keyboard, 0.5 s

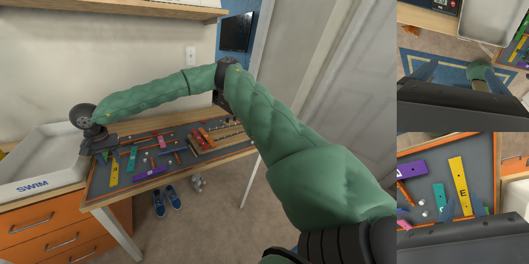R -353 409 379, 1 100 0, -91 0 -41, 38. L -652 156 203, 0 100 0, 92 0 40, 110. Base. Head -24 34. Camera 1227, 0 56 83, 100 -1 0

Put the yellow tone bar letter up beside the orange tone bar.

R> f24
